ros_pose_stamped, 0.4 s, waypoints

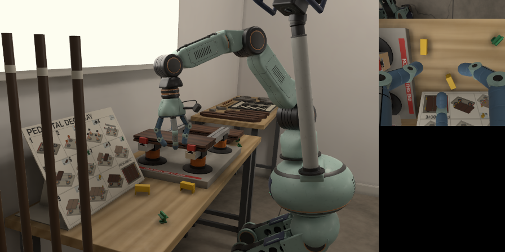R 318 439 189, -13 1 -99, 52 85 -6, 59, tips 0 -41 147, 31 18 147, -31 17 147. Base. Camera -104 1478 499, 33 -92 -22, -94 -35 5
pose: {position: {x: 0.3176, y: 0.4390, z: 0.1887}, orientation: {x: -0.271, y: -0.961, z: 0.014, w: 0.061}}
gripper: {position: 0.0588}
thumb: {thumb_x: 0.0000, thumb_y: -0.0408, thumb_z: 0.1470}
index: {index_x: 0.0314, index_y: 0.0181, index_z: 0.1468}
middle: {middle_x: -0.0307, middle_y: 0.0174, middle_z: 0.1465}
base: {forward: 0.0000, left: 0.0000, turn_left: 0.000}

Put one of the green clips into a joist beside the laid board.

pose: {position: {x: 0.3044, y: 0.5062, z: 0.1831}, orientation: {x: -0.121, y: -0.992, z: 0.002, w: 0.043}}
gripper: {position: 0.0345}
thumb: {thumb_x: 0.0000, thumb_y: -0.0250, thumb_z: 0.1427}
index: {index_x: 0.0155, index_y: 0.0084, index_z: 0.1413}
middle: {middle_x: -0.0150, middle_y: 0.0090, middle_z: 0.1410}
base: {forward: 0.0000, left: 0.0002, turn_left: 0.000}
